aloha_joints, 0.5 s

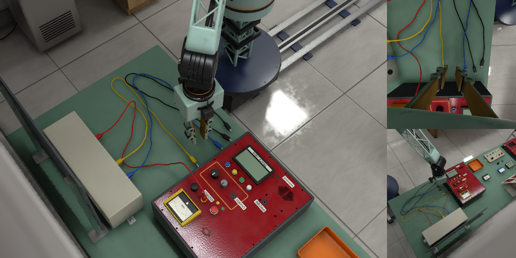R joints -38 48 91 2 39 -43, 716 535 102, 2 4 -100, -98 19 -1, 28. Torso joints 156. Base. Camera 1180 1069 1356, -32 -39 -87, -78 63 1
[-0.656, 0.840, 1.584, 0.026, 0.680, -0.746, 0.16, 0.156, 0.000, 0.000, 0.000]

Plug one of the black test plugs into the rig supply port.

[-0.731, 0.818, 1.712, 0.050, 0.596, -1.060, 0.16, 0.156, 0.000, 0.000, 0.000]
